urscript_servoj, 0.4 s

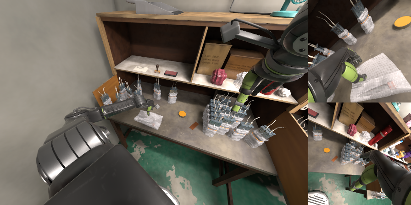R joints 120 15 -83 102 84 -97 86, 426 24 1213, 0 0 -100, 100 0 0, 96, tips 15 -12 123, 21 106 124, 4 106 125, -13 107 122, -28 104 102. L joints 0 59 -12 107 29 -61 51, 447 432 824, 2 0 -100, -93 -38 -2, 42, tips 15 -14 125, 21 -72 126, 4 -70 126, -13 -71 122, -27 -72 110. Torso joints 444. Camera 83 58 1417, 53 49 -69, 68 -74 0
servoj([2.0931, 0.2645, -1.4439, 1.7859, 1.4728, -1.6876, 1.5085]) # right
rq_move(0) # right
set_thumb([0.015, -0.012, 0.123]) # right
set_index([0.021, 0.106, 0.124]) # right
set_middle([0.004, 0.106, 0.125]) # right
set_ring([-0.013, 0.107, 0.122]) # right
set_little([-0.028, 0.104, 0.102]) # right
servoj([-0.0078, 1.0369, -0.2053, 1.8638, 0.5052, -1.0675, 0.8833]) # left
rq_move(144) # left
set_thumb([0.015, -0.014, 0.125]) # left
set_index([0.021, -0.072, 0.126]) # left
set_middle([0.004, -0.070, 0.126]) # left
set_ring([-0.013, -0.071, 0.122]) # left
set_little([-0.027, -0.072, 0.110]) # left
set_torso([0.444])

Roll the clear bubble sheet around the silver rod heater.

servoj([0.0652, 0.9829, -0.2600, 1.7670, 0.4994, -1.0454, 0.8288]) # left
rq_move(182) # left
set_thumb([0.015, -0.025, 0.124]) # left
set_index([0.021, -0.063, 0.125]) # left
set_middle([0.005, -0.065, 0.125]) # left
set_ring([-0.013, -0.067, 0.122]) # left
set_little([-0.028, -0.069, 0.109]) # left
